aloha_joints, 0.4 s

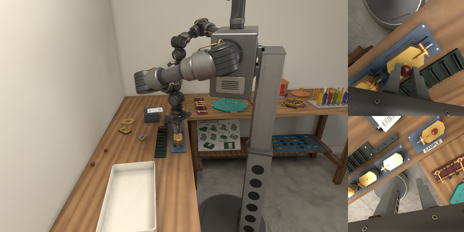R joints 105 50 -118 121 -71 0 -21, 440 -341 283, 0 0 -100, -1 -100 0, 40. L joints 73 -4 -113 99 -71 -20 162, 351 -1 100, 0 0 -100, 51 86 0, 20. Torso joints 901. Base. Camera -39 1091 762, 32 -84 -43, -94 -33 -4
[1.270, -0.067, -1.977, 1.729, -1.237, -0.352, 2.835, 0.18, 1.841, 0.874, -2.059, 2.106, -1.244, 0.007, -0.373, 0.36, 0.901, 0.000, 0.000, 0.000]

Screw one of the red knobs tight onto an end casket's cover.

[1.250, -0.065, -1.987, 1.711, -1.218, -0.373, 2.813, 0.00, 1.841, 0.874, -2.059, 2.106, -1.244, 0.007, -0.372, 0.36, 0.901, 0.000, 0.000, 0.000]
